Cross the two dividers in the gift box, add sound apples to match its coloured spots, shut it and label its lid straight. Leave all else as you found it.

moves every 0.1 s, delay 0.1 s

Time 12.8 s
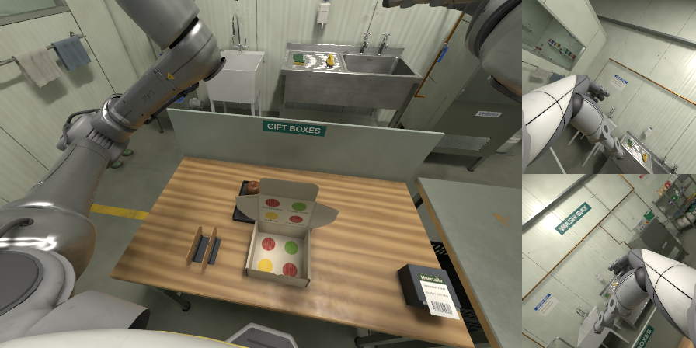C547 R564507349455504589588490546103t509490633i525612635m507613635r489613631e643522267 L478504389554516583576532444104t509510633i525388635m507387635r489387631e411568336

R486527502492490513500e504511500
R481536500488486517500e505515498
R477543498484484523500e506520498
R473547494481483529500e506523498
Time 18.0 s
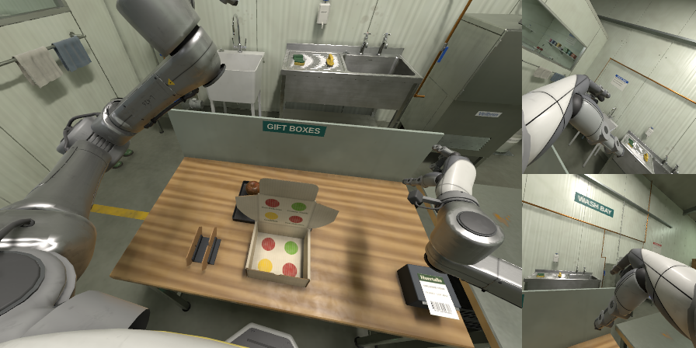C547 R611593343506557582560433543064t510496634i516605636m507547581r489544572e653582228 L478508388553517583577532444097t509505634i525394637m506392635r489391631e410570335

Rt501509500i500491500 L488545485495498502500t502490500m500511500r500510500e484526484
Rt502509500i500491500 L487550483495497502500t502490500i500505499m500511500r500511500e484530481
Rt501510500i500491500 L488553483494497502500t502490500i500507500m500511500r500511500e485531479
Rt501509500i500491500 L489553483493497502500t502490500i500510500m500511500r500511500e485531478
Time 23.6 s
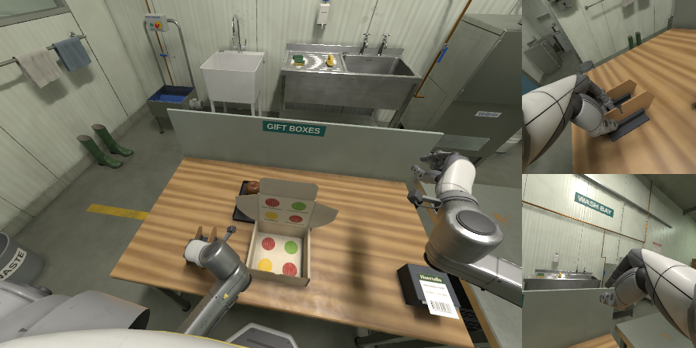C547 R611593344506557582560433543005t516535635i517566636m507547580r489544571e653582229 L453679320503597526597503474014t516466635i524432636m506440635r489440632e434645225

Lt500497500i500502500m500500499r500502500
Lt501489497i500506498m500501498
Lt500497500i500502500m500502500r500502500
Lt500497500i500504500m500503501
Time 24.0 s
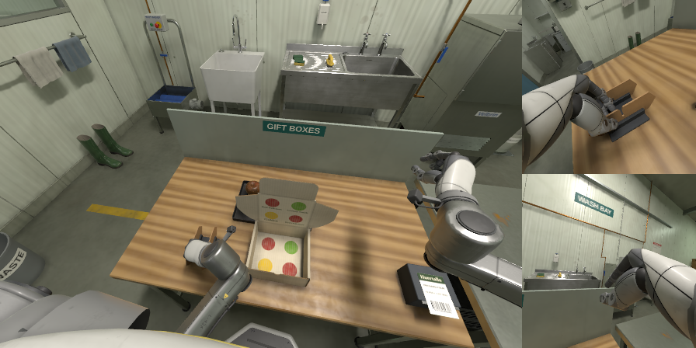C547 R611593344506557582560433543005t516535635i517566636m507547580r489544571e653582229 L453679320503597526597503474004t517460633i524436635m506442634r489443632e434645225

Lt499503501m500498501
Li500505500
Li500505500
Li500505500
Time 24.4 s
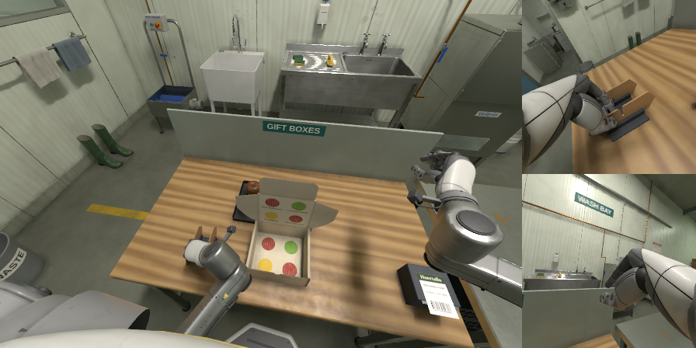C547 R611593344506557582560433543005t516535635i517566636m507547580r489544571e653582229 L453679320503597526597503474006t516462634i525440636m506441635r489445632e434645225

Lt500497499i500502499m500501499
L499499500t501489497i499504498m500504499
L499492500t502482494i499507497m500506498r500502500
L499484499t502481493i498510496m500505498
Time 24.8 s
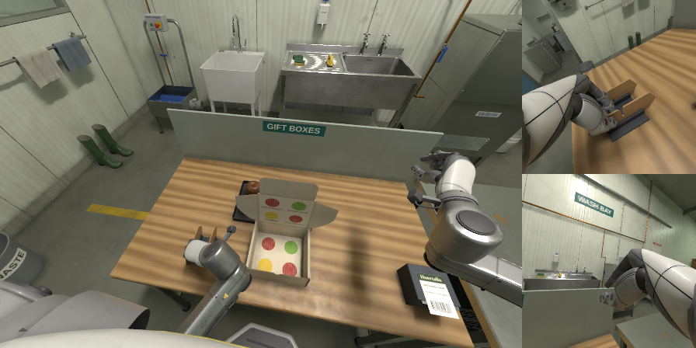C547 R611593344506557582560433543005t516535635i517566636m507547580r489544571e653582229 L453679320503597526597503474000t517459634i524442635m506443635r489445632e434645225

L499481499500502500500t501483494i498511495m500505498
L500482499500504500500t501484494r500504498
L502484500501509500500t501484494i498511495r500505498
R497500498 L504484500501514500500t501483494e480497501
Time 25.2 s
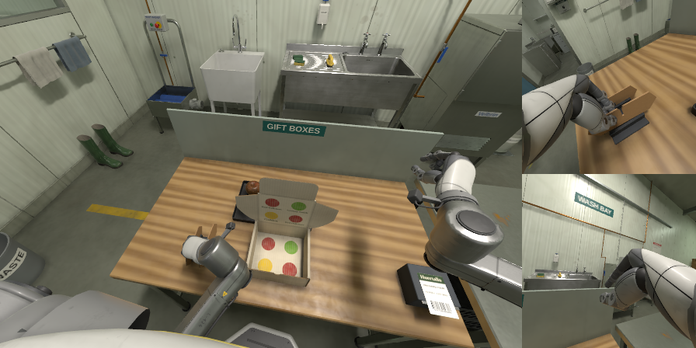C547 R611593344506557582560433543005t516535635i517566636m507547580r489544571e653582229 L454672320504597526595503470000t517458633i524443635m507444635r489446632e433645225

R491504497498497500500 L509484500501517500500t501483494r500503499e477496502
R483510495496493499500 L514482500501519500500t501483494e480497504
R475517493493489497500 L520482500501520500500t501483494e486499507
R468523490491487497500 L526481500501520500500t501483494e491500510
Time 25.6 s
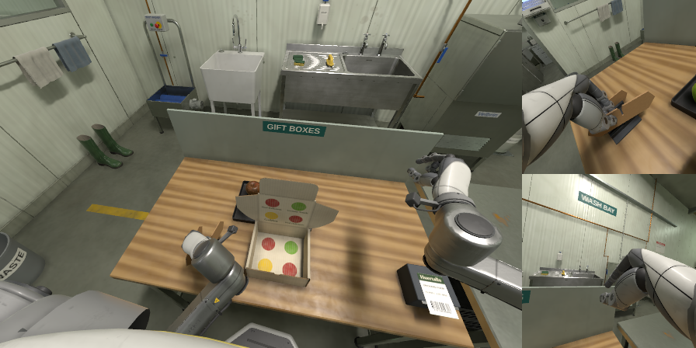C547 R606596343502561580557434549005t516535635i517566636m507547580r489544571e653582228 L459665320510596525585505447000t517458634i524443635m507444635r489447632e425644227

R464525489490485497500 L531481500501519499500t501483494e496501514
R463526489490483496500 L534482500501519499500t501483494e499502517
R463526487490482496500 L536485500500519500500t500483494e502503519
R464526486490482497500 L536486500500519500500t500483494e504503521
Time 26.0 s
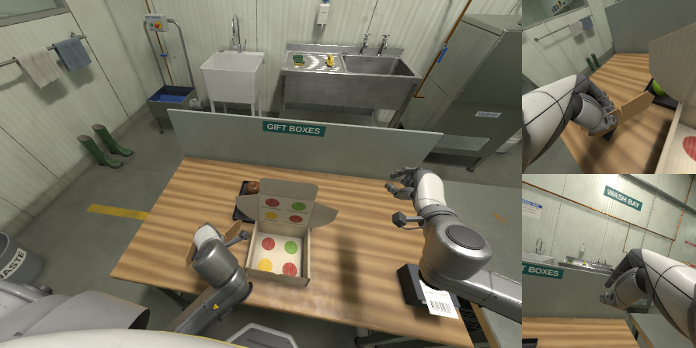C547 R591608338489571569540439569005t516535635i517566636m507547580r489544571e653582228 L473657321517596523567506426000t517458634i524443635m507444635r489447632e425644234

R465526485490482497500 L535489500500519499500t500483493e503503521
R466525484490482496500 L533491500499520499500t500483493
R467524483491482496500 L530494501499520500500t500483493m499504497
R468524483491482497500 L528496502500520500500t500484494
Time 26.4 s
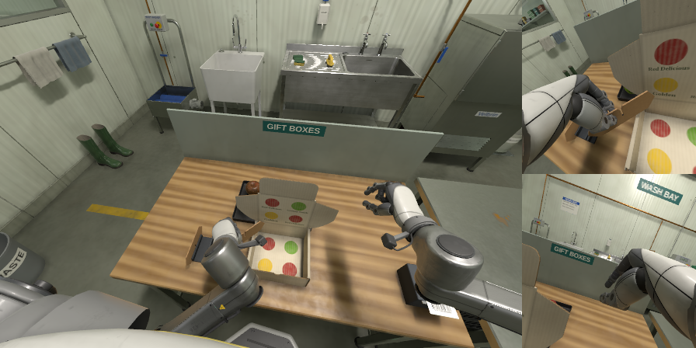C547 R577619331478581555518448584005t516535635i517566636m507547580r489544571e653582230 L488653321522596516544505410000t517458634i524443635m507444635r489447632e426645242

R470524483491482497500 L526498502500519499500t500484494
R472524485492481496500e501493512 L524500501499519499500t500484494m500504498e492498522
R473525487492481496500e500493516 L522501502499519499500t500484494
R475526490492481497500e499495518 L521502503499520500500t500484494
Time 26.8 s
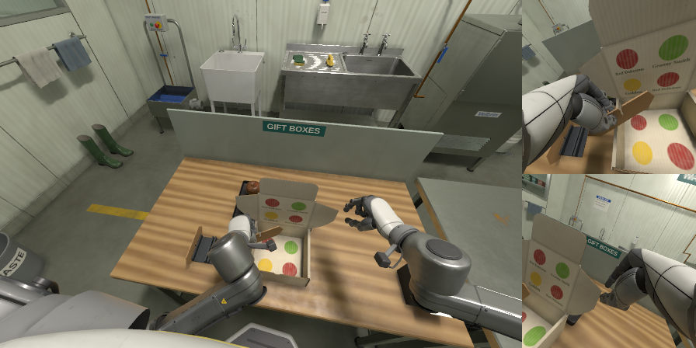C547 R565630324470588538492458590005t516535635i517566636m507547580r489544571e652581234 L499653321525596509517505402000t517458634i524443635m506444634r489447632e423645251

R476527492492481497500e497497521 L520503503499520500500t499484494
R478528493493481497500e496496525 L520504502499519499500t499484494
R479526494494482497500 L518503502499518499500t499484494
R481524496494484497500 L516503502499516499500t499484494
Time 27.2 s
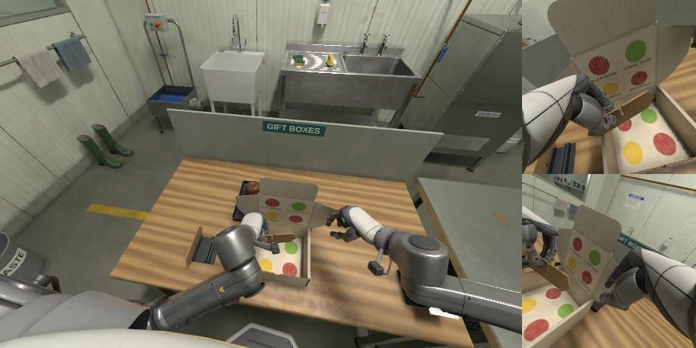C547 R555642320467592520467468589005t516535635i517566636m507547580r489544571e651580243 L508654322526597501489503401000t517458634i524443635m507444634r489447632e420643261

R485519497495487498500 L512502502500513499500t499484494r500503498
R490514498496491499500 L508502501500509500500t499484494
R494506498498495499500 L504501499500505500500t499484494
Lt499484494
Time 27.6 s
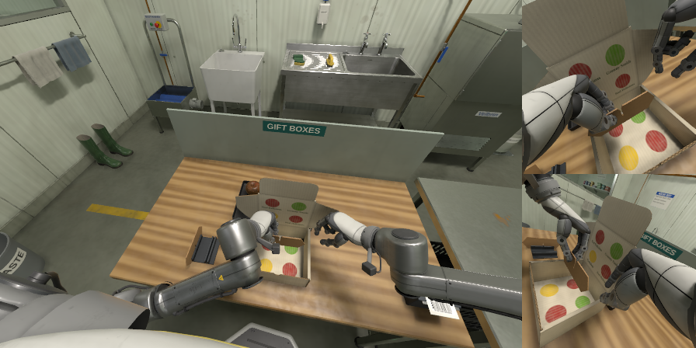C547 R550650319466594509452475584005t516535635i517566636m507547580r489544571e649579250 L513655322525597496473503404000t517458634i524443635m507444634r489447631e419642266

L499499499t499484494r500502499
Lt499484494
R498501500 L499501500t498484494i499510496
R492505501 L499511499500500498500t498484494
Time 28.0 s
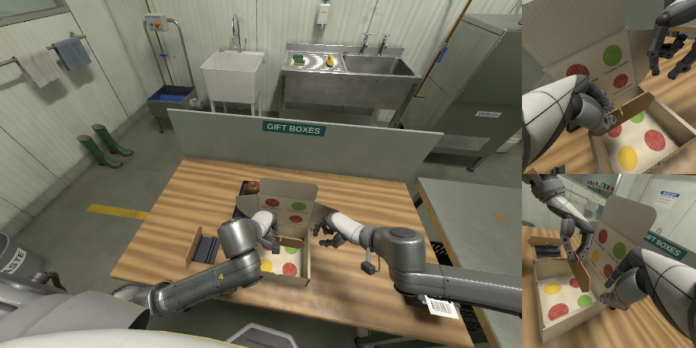C547 R550650319467594509451475583005t516535635i517566636m507547580r489544571e649579251 L513655322525597496472503404000t517458634i524443635m507444634r489447631e419642266

R485510501 L500522499501500496500t498484494
R479514502 L499532498t498484494e489499484
R477516502 L499537498501500497500t498484494
R478516502 L499536499t498484494
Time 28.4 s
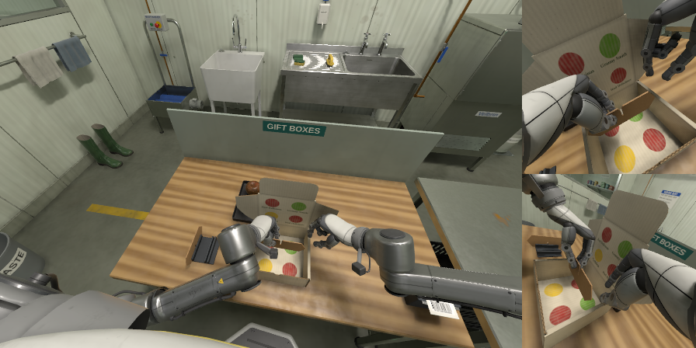C547 R545654319467594508451475583005t516535635i517566636m507547580r489544571e646584254 L514664322528596496472505404000t517458634i525443635m507444634r489446631e416642261

R481516502 L499530499t498484494
R482516502 L499523499t498484494
R483517502 L500517499t498484494
R485517501e487516507 L500513499t498484494
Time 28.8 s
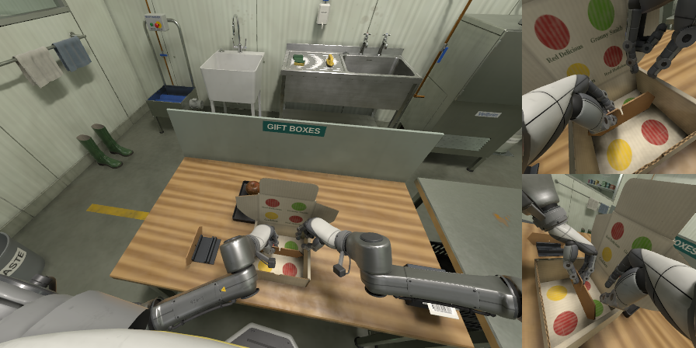C547 R536662321467594508451475583005t516535635i517566636m507547580r489544571e638596258 L514678322530595497472505404000t517458634i525443635m507444634r489446631e415642256

R489517501 L499510499t498484494
R493517501 Lt498484494
R495515500 Lt498484494
R498509499 Lt498484494
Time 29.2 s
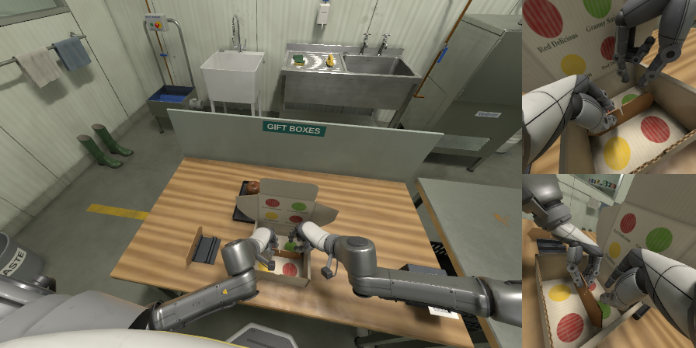C547 R532669322467594508451475583005t516535635i517566636m507547580r489544571e635600259 L514681322530595497472506404000t517458634i525443635m507444634r489446631e416642255

R499503499 Lt498484494
Lt498484494
Lt497484494
R500500499 Lt497484494i497511496
R501503500500499500500 Lt497484494
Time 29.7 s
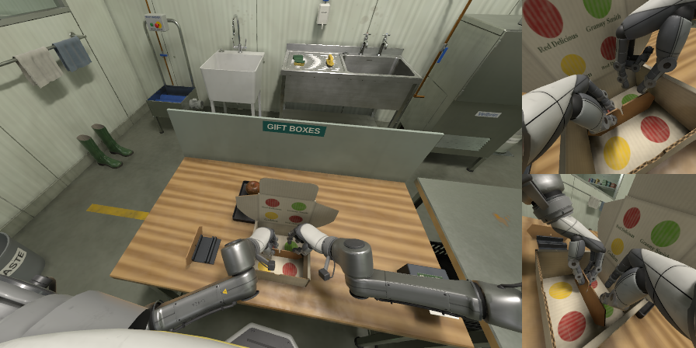C547 R531671322467594509451475583005t516535635i517566636m507547580r489544571e634603258 L514681322530595497472506404000t517458634i525443635m507444634r489446631e416642255

R503507500 Lt497484494
R502508500 Lt497484494i498511495
R500506499 Lt497484494
R499505499t500499500 L499502499t497485494
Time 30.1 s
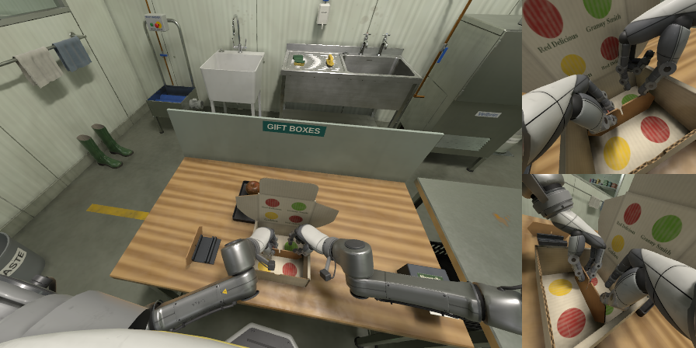C547 R532673322467594508450475583004t516536634i517566636m507547580r489544571e634603257 L514681322530595497472506404000t517458634i524443635m507444634r489446631e416642255

Rt500498500 Lt497485494
Lt497485494
Rt499496501 Lt497485494
Lt497489496i499508497m500503499
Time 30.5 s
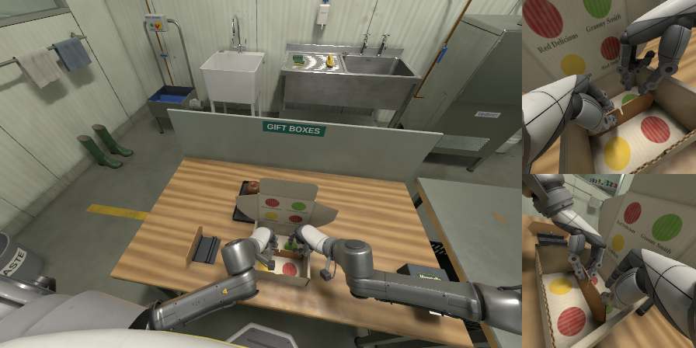C547 R533674322467594508450475583003t516538633i517566636m507547580r489544571e634603258 L514681323530595497472506404000t517457633i524443635m507444634r489446631e416642255

Rt499495501 Lt499496499i500503499m500501500r500501500
L499500499t500501500i500499500m500499500r500499500
Rt499494501
L500499499t500501500i499499500m500499500r500499500
Rt499494502 L500491499t500501500m500499500r500499500
Rt499493502 L499482499t500503500i500497500m500497500r500497500e498498508
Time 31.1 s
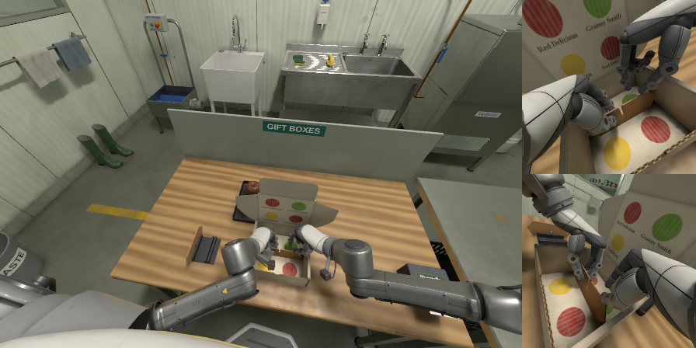C547 R532674322467594508450475583003t516537633i517566636m507547580r489544571e634603258 L514681322530595497472505404002t517459634i524440635m507442635r489445631e416642255

L499475499t499507500i500492499m500491500r500491500
L499474499500501500500t498509500i500489499m500489500r500489500
Rt499492502 L497476501499506502500i500492500r500491499
L492479502498512504500m500495501r500492500
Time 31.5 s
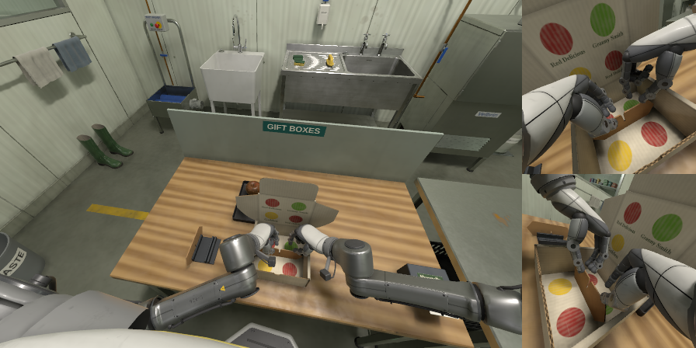C547 R532674322467594508450475583003t516537634i517566636m507547580r489544571e634603258 L514672322530595497472506404016t516465634i524433635m507434635r489437631e415642258

L484481503497516505500
Rt499491503 L476481504497518504500
L468483505498519504500
Rt498491502 L463485505499519505500e452459534
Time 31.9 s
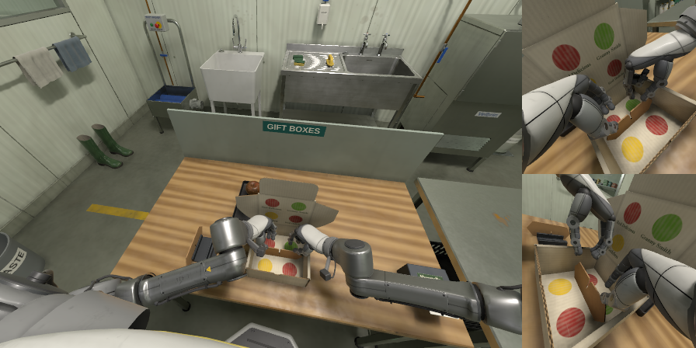C547 R532673322467594508450475583004t516537634i517566636m507547580r489544571e634603257 L506663323522597487450500414024t515469634i524429635m507429636r489429631e401631275

Rt498490502 L459488506500519505500
L457490506500519504500
L457493506500519504500
Rt498490501 L458495505502518504500
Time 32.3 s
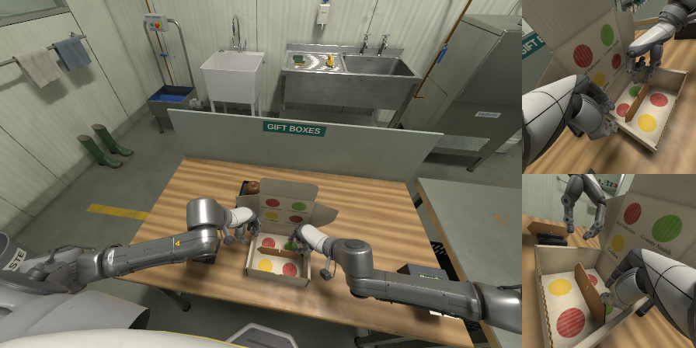C547 R533673322467594508450475583004t516536635i517566636m507547580r489544571e634603258 L489659325511598483428496431024t515469634i524429635m507429636r489429631e382611284

L460497504503518504500
L462498503504518503500
L464499502504519503500
L465501500505518502500
